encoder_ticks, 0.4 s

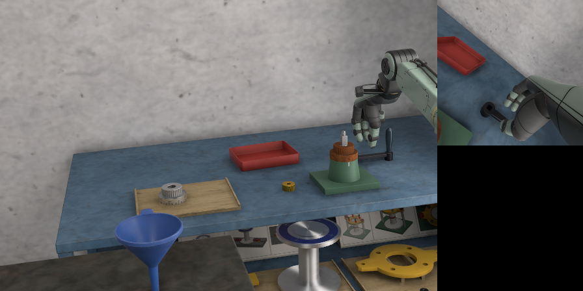R joints -5 6 100 -1 -66 0, 634 68 72, 7 -1 -100, 99 9 7, 31, tips 20 31 149, 31 80 150, 9 81 150, -13 51 72. Torso joints 780. Camera -846 583 584, 95 -7 -32, -10 -99 -6
1987,2119,3187,2041,1302,2045,31,20,31,149,31,80,150,9,81,150,-13,51,72,780

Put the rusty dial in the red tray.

1948,2004,3379,2102,1307,1984,65,20,12,149,31,99,150,8,99,150,-13,49,79,780
